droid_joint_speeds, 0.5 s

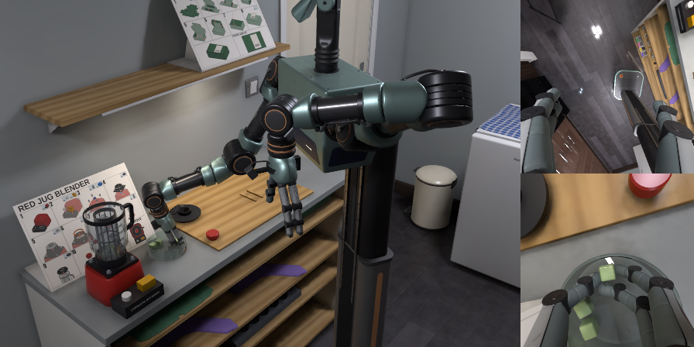R joints 22 10 54 -1 -91 -111, 452 -367 21, -26 -16 -95, -29 95 -8, 5, tips 0 -16 146, 12 17 146, -12 -6 136. L joints 13 121 139 -59 77 -48, 314 326 506, 0 0 -100, 0 -100 0, 126, tips 0 75 145, 12 -74 147, -12 -74 147. Torso joints 942. Base. Camera 712 1313 1158, -30 -84 -46, -94 34 -2

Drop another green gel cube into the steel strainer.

[-0.13, 0.05, 0.66, 0.16, -0.34, 0.04, 1.00, 0.000, 0.000, 0.000, 0.000, 0.000, 0.000, 0.000, 0.000, 0.000, 0.00, -0.01, 0.00, 0.00, 0.00, 0.00, 0.00, 0.000, 0.000, 0.000, 0.000, 0.000, 0.000, 0.000, 0.000, 0.000, 0.000, 0.000, 0.000, 0.000]
